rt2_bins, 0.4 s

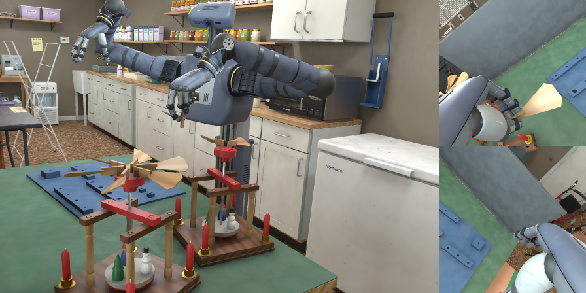R 461 -228 412, 0 0 -100, 100 0 0, 96, tips 15 -12 123, 21 106 124, 4 106 125, -13 107 122, -28 104 102. L 536 318 291, 4 -8 -100, -97 24 -6, 0, tips 15 -41 124, 23 -56 125, 6 -55 125, -10 -42 56, -22 -41 51. Base. Camera 1236 1057 466, -74 -63 -24, -66 75 5

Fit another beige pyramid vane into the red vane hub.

0 128 128 128 128 128 128 0 128 128 128 128 128 128 128 128 128 128 128 128 128 128 128 143 202 154 123 125 242 255 128 128 128 128 128 128 128 128 128 128 128 128 128 128 128 128 128 128
